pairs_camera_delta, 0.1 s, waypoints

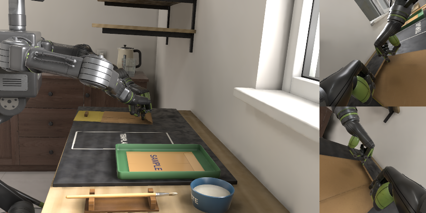R -76 50 1485, 20 87 44, 68 -45 58, 0, tips 21 44 80, 17 50 125, 6 43 74, -10 40 67, -22 39 60. L -81 16 1587, 26 96 -2, -75 22 63, 0, tips 21 -44 80, 16 -57 127, 6 -44 74, -10 -40 66, -22 -39 60. Base. Camera 413, 6 -97 -22

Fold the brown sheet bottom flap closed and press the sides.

R: position x=+8 y=-14 z=-2 rotation rx=-0.4 ry=-0.1 rz=+0.5 thumb thumb_x=+1 thumb_y=+0 thumb_z=+0 index index_x=+0 index_y=-3 index_z=-1 middle middle_x=+0 middle_y=+0 middle_z=+0 ring ring_x=+0 ring_y=+0 ring_z=+0 little little_x=+0 little_y=+0 little_z=+0 | L: position x=+1 y=+6 z=+1 rotation rx=+0.4 ry=-0.1 rz=+0.5 thumb thumb_x=+1 thumb_y=+0 thumb_z=+0 index index_x=-1 index_y=-5 index_z=+0 middle middle_x=+0 middle_y=+0 middle_z=+1 ring ring_x=+0 ring_y=+0 ring_z=+0 little little_x=+0 little_y=+1 little_z=+1 | base forward=+0 left=+0 turn_left=+0.0
